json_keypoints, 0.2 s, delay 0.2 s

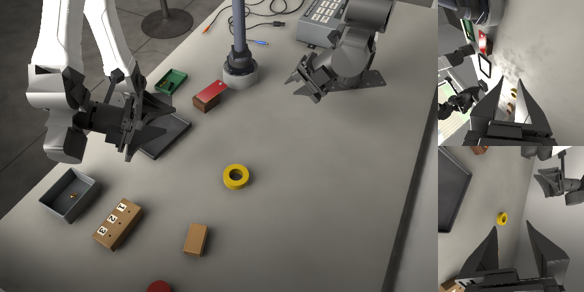R 254 -197 131, 5 89 -46, -14 46 88, 59. L 179 97 118, -13 -64 -76, 53 60 -60, 29. Camera 742 -111 652, -61 3 -79, 10 99 -5
{"right": {"points": [248.4, -304.0, 185.6, 259.8, -215.6, 96.1, 249.1, -179.3, 165.5]}, "left": {"points": [195.1, 173.5, 209.4, 192.5, 111.8, 103.7, 166.4, 82.3, 132.9]}}

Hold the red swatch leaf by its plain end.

{"right": {"points": [245.1, -282.1, 178.7, 252.9, -192.1, 91.4, 213.6, -164.3, 148.3]}, "left": {"points": [184.1, 129.7, 213.4, 168.1, 77.6, 104.7, 134.6, 65.5, 122.7]}}
